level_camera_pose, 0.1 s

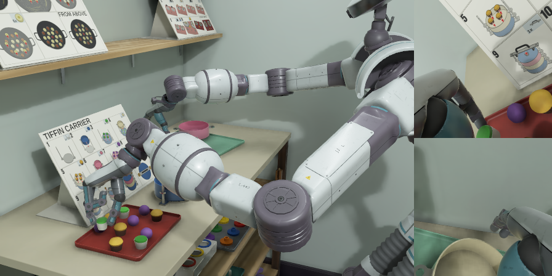R -211 564 1863, 0 100 0, -61 0 79, 119, tips 21 -37 138, 30 152 138, 6 152 139. L -276 566 1098, -2 94 -34, 100 0 -5, 12, tips 22 -35 153, 23 -80 154, 9 -55 79. Base. Camera 635, 0 29 96, 100 -1 0
R447641716500600500439500579119t500500500i500500500m500500500 L431642524498594466600500495012t500500500i500500500m500500500 B500500500

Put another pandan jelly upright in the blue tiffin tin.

L436632532499594466600500497000t501492498i501507498m500498500
